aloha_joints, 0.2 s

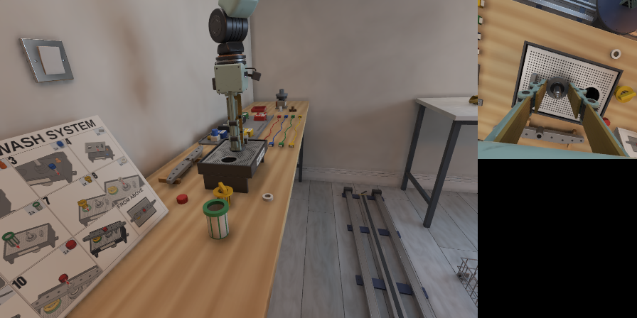R joints 32 35 102 0 43 140, 675 -399 917, 0 1 -100, -15 99 1, 52. Torso joints 35. Base. Camera 426 307 1162, 31 -87 -39, -95 -30 -7
[0.555, 0.609, 1.787, 0.003, 0.753, 2.438, 0.29, 0.035, 0.000, 0.000, 0.000]

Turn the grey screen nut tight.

[0.554, 0.607, 1.790, 0.000, 0.744, 2.457, 0.27, 0.035, 0.000, 0.000, 0.000]
